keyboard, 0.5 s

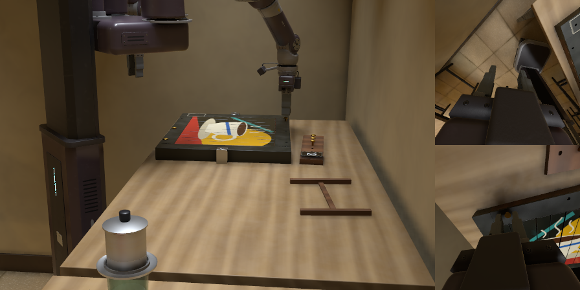R 230 384 1830, 0 100 0, -18 0 -98, 22. L -298 281 2013, 0 100 0, 56 0 -83, 50. Base. Camera 456, 0 26 96, 100 0 0

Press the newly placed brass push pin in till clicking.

R> a1 f7 x22
